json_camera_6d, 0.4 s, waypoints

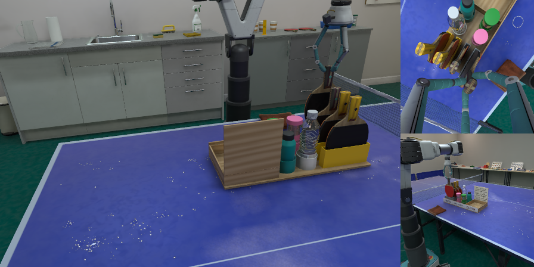R 452 -223 1021, 4 90 44, -21 -42 88, 21, tips 0 -8 195, 20 6 198, -20 6 198. Base. Camera 576, -4 -90 -44
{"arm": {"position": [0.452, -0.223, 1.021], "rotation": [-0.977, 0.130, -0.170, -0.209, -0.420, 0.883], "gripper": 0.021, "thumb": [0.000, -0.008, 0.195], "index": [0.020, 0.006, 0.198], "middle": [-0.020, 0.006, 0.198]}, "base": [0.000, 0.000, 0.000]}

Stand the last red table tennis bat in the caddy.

{"arm": {"position": [0.452, -0.215, 1.027], "rotation": [-0.977, 0.129, -0.170, -0.209, -0.419, 0.883], "gripper": 0.006, "thumb": [0.000, -0.004, 0.193], "index": [-0.014, -0.001, 0.185], "middle": [0.014, 0.000, 0.185]}, "base": [0.000, 0.000, 0.000]}
